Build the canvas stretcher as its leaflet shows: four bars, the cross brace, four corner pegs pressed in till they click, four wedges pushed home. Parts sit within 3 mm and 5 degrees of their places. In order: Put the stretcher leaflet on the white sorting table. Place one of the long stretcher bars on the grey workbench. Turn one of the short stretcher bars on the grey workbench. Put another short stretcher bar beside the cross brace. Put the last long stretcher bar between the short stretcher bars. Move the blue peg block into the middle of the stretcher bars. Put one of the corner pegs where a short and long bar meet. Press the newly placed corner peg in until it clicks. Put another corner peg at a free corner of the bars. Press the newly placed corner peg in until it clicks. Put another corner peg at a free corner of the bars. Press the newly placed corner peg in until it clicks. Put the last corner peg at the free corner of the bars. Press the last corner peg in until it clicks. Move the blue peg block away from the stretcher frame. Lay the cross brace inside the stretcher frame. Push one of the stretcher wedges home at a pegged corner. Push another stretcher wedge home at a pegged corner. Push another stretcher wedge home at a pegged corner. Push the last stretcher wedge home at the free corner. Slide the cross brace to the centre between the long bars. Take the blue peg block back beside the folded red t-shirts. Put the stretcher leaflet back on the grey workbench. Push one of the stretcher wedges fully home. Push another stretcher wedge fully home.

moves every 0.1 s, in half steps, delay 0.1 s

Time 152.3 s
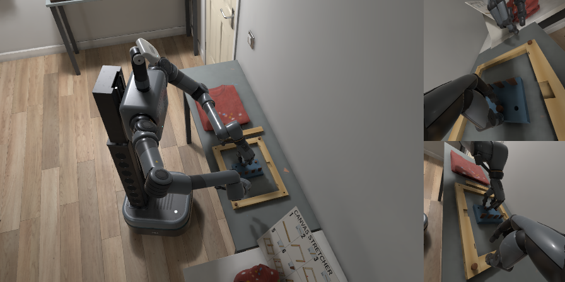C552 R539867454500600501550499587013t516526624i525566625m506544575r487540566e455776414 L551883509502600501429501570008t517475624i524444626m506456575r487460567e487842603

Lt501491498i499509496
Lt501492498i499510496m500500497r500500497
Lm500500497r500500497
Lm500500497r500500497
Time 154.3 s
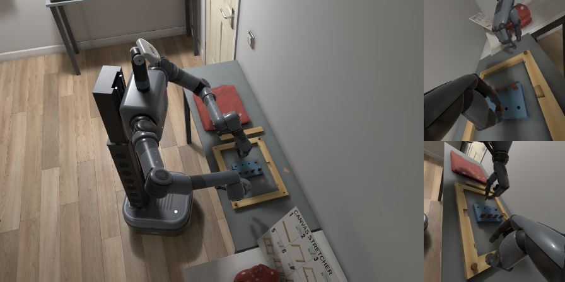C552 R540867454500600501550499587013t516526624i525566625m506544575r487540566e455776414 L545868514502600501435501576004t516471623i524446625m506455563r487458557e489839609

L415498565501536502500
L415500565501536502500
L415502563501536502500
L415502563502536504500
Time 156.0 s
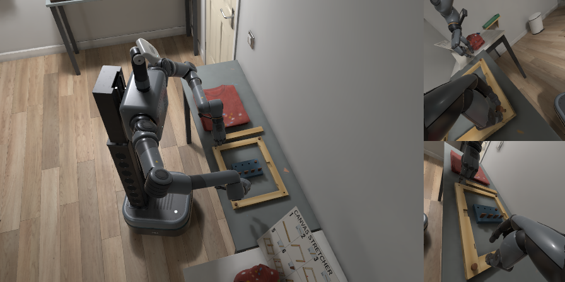C552 R539867454500600501550499587013t516526624i525566625m506544575r487540566e455776414 L514877537501600501475499597004t517472623i524446625m506455563r486457556e469835640

L495506494508498494500
L498506492506498495500t501494499i499507498
L500506496t501497499i499504499m500501502r500501502
L504504498m500501503r500501503
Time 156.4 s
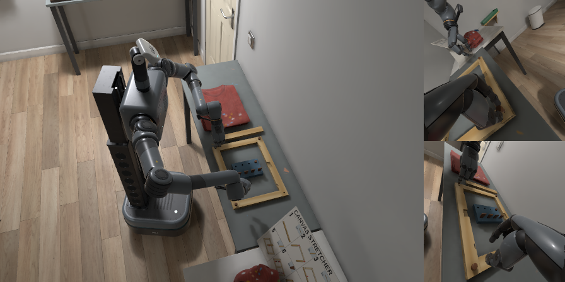C552 R539867454500600501550499587013t516526624i525566625m506544575r487540566e455776414 L513879536504600505474496596005t517472624i524446625m506455563r486457556e469837638

L504504498m500501503r500501503
L502504499m500500503
L500504500
L498506501
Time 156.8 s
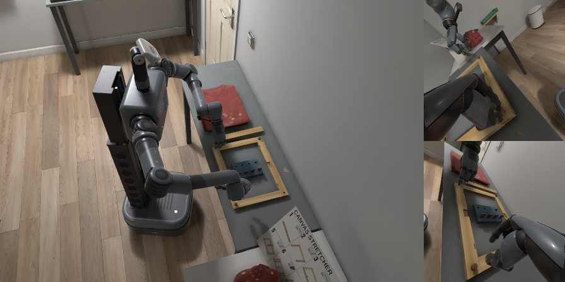C552 R539867454500600501550499587013t516526624i525566625m506544575r487540566e455776414 L514880536504600505474496596005t517472623i524446625m506456567r487458560e470837637

L498506501
L500504500
hold
hold
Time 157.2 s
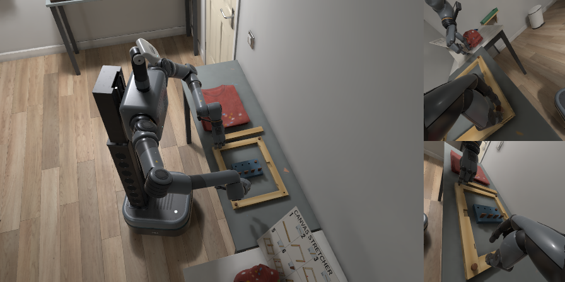C552 R539867454500600501550499587013t516526624i525566625m506544575r487540566e455776414 L514881536504600505474496596005t517472623i524446625m506456568r487458560e469837637

hold
hold
Lt501498500i500502499r500500501
Lt500499500i500501500r500500501
Lt500501500i500499500r500500499
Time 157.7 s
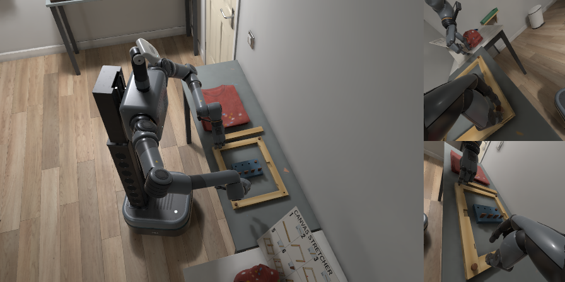C552 R539867454500600501550499587013t516526624i525566625m506544575r487540566e455776414 L514881536504600505474496596005t517472623i524446625m506456568r487458560e469837637

Lt500502500i500498500r500500499
Lt500503500i500498500
Lt500503500i500497500
Lt500506500i501489500m500500503r500501503
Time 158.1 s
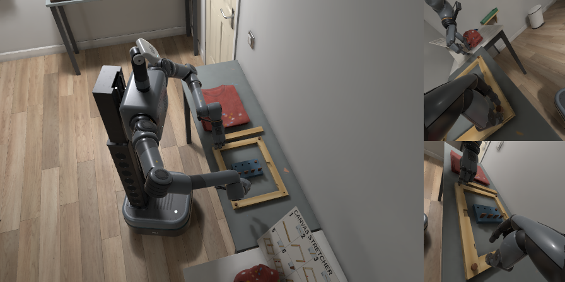C552 R539867454500600501550499587013t516526624i525566625m506544575r487540566e455776414 L514881536504600505474496596008t517475624i524444625m506456568r487458559e469837637

Lt500504500i501489500m500500505r500501505
Lt500501500m500500505r500501505
Lt500497500r500500504
Lt500496500m500500502
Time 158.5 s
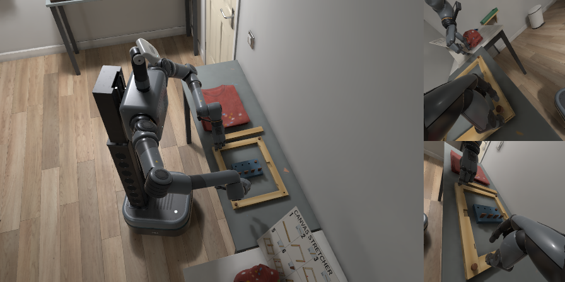C552 R539867454500600501550499587013t516526624i525566625m506544575r487540566e455776414 L514881536504600505474496596018t517479624i525433625m506456573r487460564e469837637

hold
Lr500500501
hold
hold
L500488500
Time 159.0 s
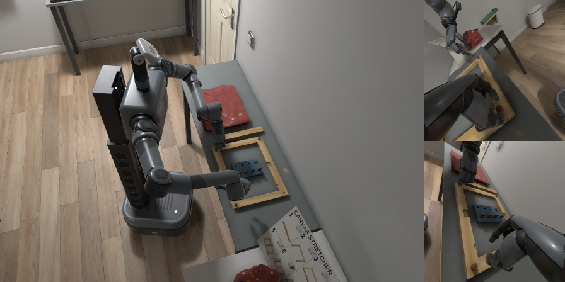C552 R539867454500600501550499587013t516526624i525566625m506544575r487540566e455776414 L514881536504600505474496596015t517475624i525432625m506456575r487460567e469837637

L499478498
L501482488496500502500
L503492479495500502500
L505498478495500502500
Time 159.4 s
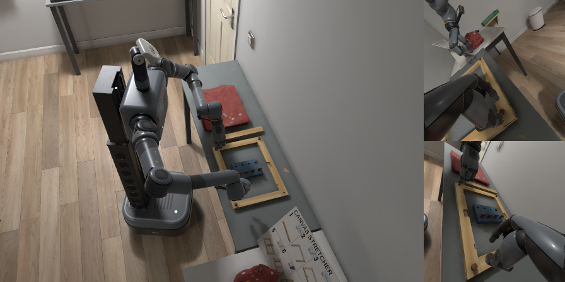C552 R539867454500600501550499587013t516526624i525566625m506544575r487540566e455776414 L514877534503600504474497597015t517475624i525432625m506456575r487460567e470837637

L502500481495500502500
L501504488
L501508497
L500510500
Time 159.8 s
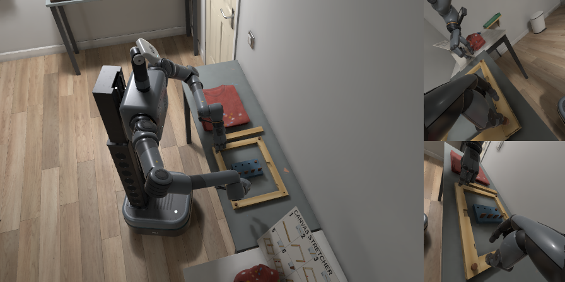C552 R539867454500600501550499587013t516526624i525566625m506544575r487540566e455776414 L515878530501600501474500597015t517475624i525432625m506456575r487460567e472838634

L498514501
L500518500
L500520500
L500518500
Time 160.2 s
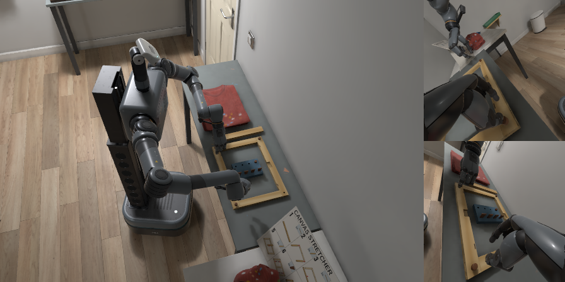C552 R539867454500600501550499587013t516526624i525566625m506544575r487540566e455776414 L515880530502600501474500597014t517474623i525432625m506456575r487460567e471839634

L500524500
hold
L499522503t501501501
hold
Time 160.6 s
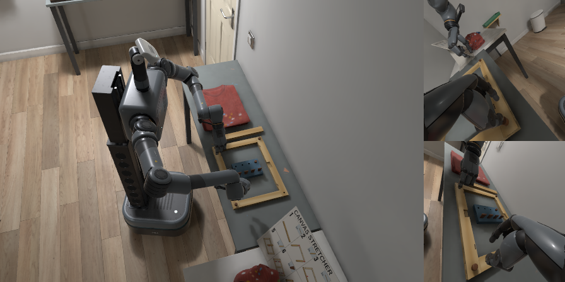C552 R539867454501600501550499587013t516526624i525566625m506544575r487540566e455776414 L515880530502600501474499597015t516475623i525432625m506456575r487460567e472839633

L499522503
hold
hold
L498522505t501500501
hold
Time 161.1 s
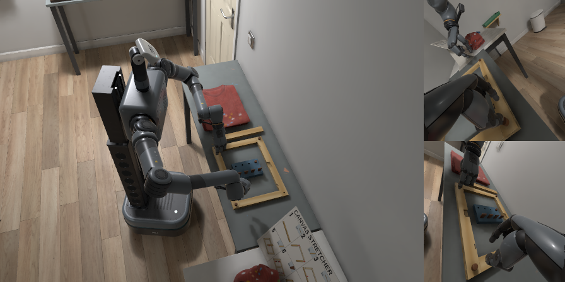C552 R539867454500600501550499587013t516526624i525566625m506544575r487540566e455776414 L515880530502600501474499597015t516475624i525432625m506456575r487460567e472839633

L498518505496500502500
hold
L497516503
L497516503
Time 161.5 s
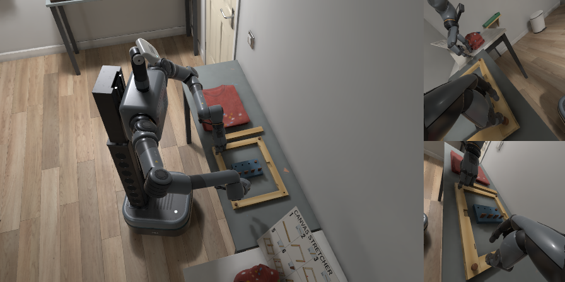C552 R539867454500600501550499587013t516526624i525566625m506544575r487540566e455776414 L515881530502600501474500597014t516474624i525432625m506456575r487460567e471839634

Lt502502500
hold
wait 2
R513504523500506500500t500498500i500502500 L497496503
R524506548500512500500 L497472503t502503501
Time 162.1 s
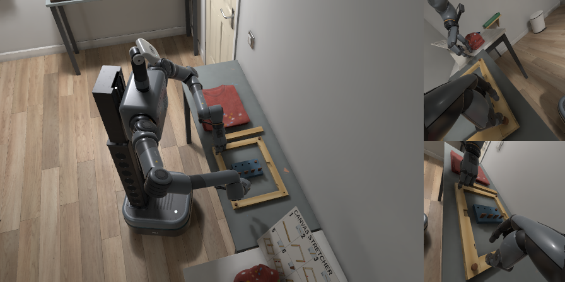C552 R540867454500600501551499586013t516526624i525566625m506544575r487540566e455776414 L515881530501600501474500597013t517474623i525432625m506456575r487460567e471839634

R534506570498518501500 L501444502497500499500t500501500
R541506585498522501500e553492524 L500434509t499500500
R544506592499524498500e564486534 L502446532t499499500
R544506592499524498500e564486539 L503466554t499499500
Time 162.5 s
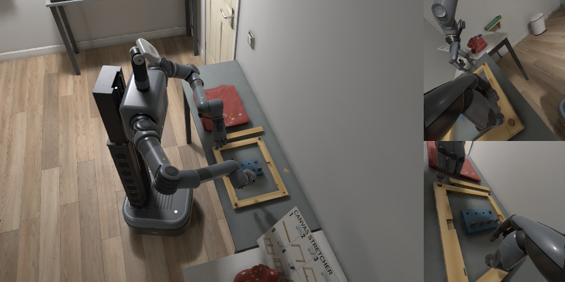C552 R548868470499600501562500578016t516524624i525568625m506544575r487540566e463776417 L514870532502600500474501597015t518476624i525432625m506456575r487460567e473836636

R542506593499522498500e563496542 L503484554
R542506593499522498500 L504494542
R543508590502524499500 L502500523
R545508589502524499500 L502500508
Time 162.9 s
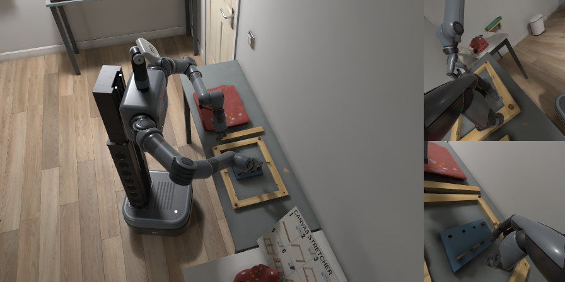C552 R557870491499600500575501567016t516524624i525568625m506544575r487540566e477775426 L515866543502600500474501597015t517475624i525432625m506456575r487460567e468830644

R544508587499524498500
R541510585499524498500
R529520559501516497500
R516526530501508497500
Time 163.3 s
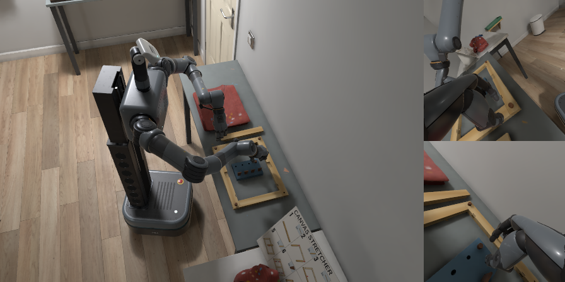C552 R566872510499600500585501553016t516524624i525568625m506544575r487540566e488785436 L515866543501600500474501597015t517475624i525432625m506456575r487460567e468829645

R506520508
R503508501
hold
hold
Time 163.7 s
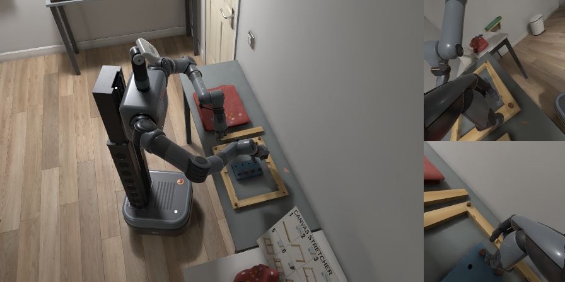C552 R568876512500600501586500551016t516524624i525568625m506544575r487540566e490790439 L515866543501600500474501597015t517475624i525432625m506456575r487460567e468829645

hold
R498514501500502500500
R496526502499502498500
R496528502
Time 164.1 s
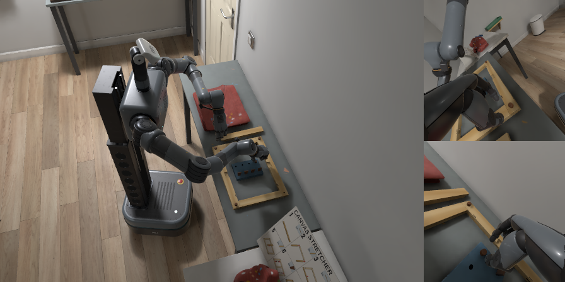C552 R567878512500600500586500551016t516524624i525568625m506544575r487540566e490791439 L515866543501600500474501597015t517475624i525432625m506456575r487460567e468829645

R498524501e506512508
R500522500e506508508
R501516502e502510504
R500512500e502510504 L500500500
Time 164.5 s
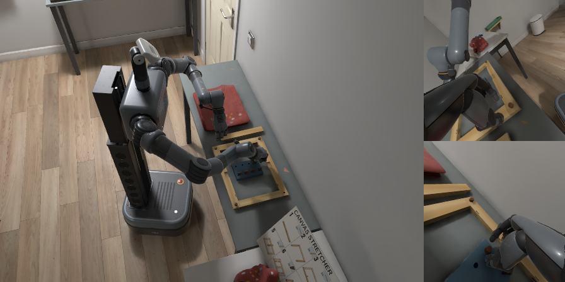C552 R567883512500600500586500551016t516524624i525568625m506544575r487540566e491795440 L515866543501600500474501597015t517475624i525432625m506456575r487460567e468829645

Re501504502
hold
Rt500501500
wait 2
Rt500507500i499494500
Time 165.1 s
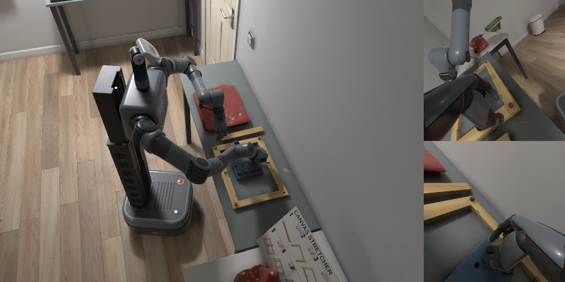C552 R567883512500600500586500551016t517524624i525568625m506544575r487540566e491796440 L515866543501600500474501597015t517475624i525432625m506456575r487460567e468829645

hold
Ri499494500
Rt500509499i499494500
Ri499494500
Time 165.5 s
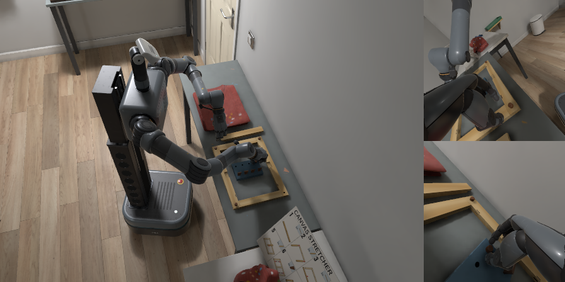C552 R567883512500600500586500551010t516526625i525562625m506544575r487540566e491795440 L515866543502600500474501597015t517475624i525432625m506456575r487460567e468829645

Rt500509499i499493499
Rt500508499i499493499
Rt501504499i500497499
Rt501508498i499494498m500500499r500500499
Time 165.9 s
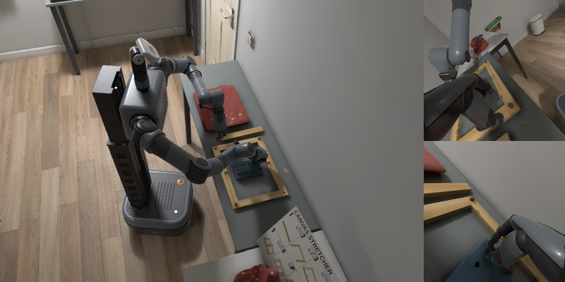C552 R567883512500600500586500551004t516530625i524557626m506544575r487540566e491795440 L515866543502600500474501597015t517475624i525432625m506456575r487460567e468829645

Rt502512496i499490496m500500497r500500497
Rt502513496
Ri499490496m500500497r500500497
Rt502512497m500500497r500500497
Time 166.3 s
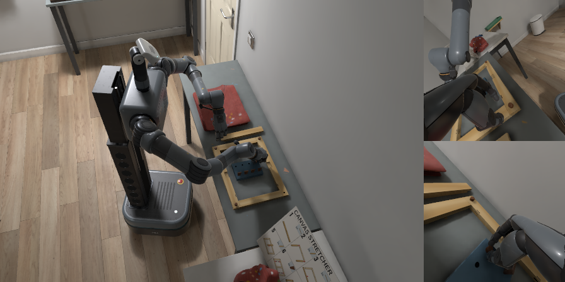C552 R567883512500600500586500551002t516531624i524556625m506544572r487540564e491796440 L515866543501600500474501597015t517475624i525432625m506456575r487460567e468829645

Rm500500497r500500497
Ri499490496m500500497r500500497
R500498500
R500490500m500500497r500501498
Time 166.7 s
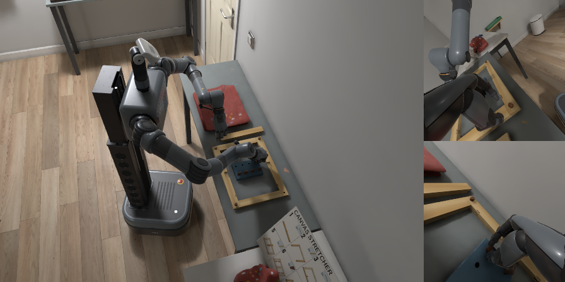C552 R567883512500600500586500551002t515531624i524556625m506544568r487540560e491796440 L515866543501600500474501597015t517475624i525432625m506456575r487460567e468829645

R502482499
R500478500t503511497m500500497r500501498
R500470500
R499456498
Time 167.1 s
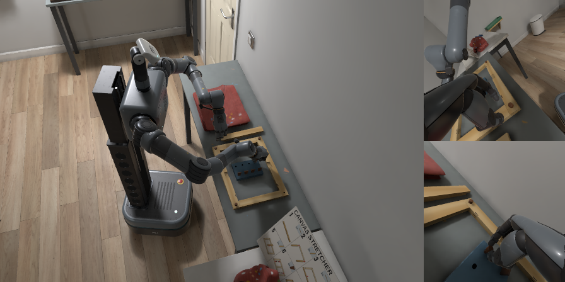C552 R567880513501600500586499551002t515532624i524556625m506544565r487541558e491794440 L515866543501600500474501597015t517475624i525432625m506456575r487460567e468829645

R509450487500504500500t504511497m500501499r500501499
R524452467500512500500
R540464442501518502500
R551486424501524502500
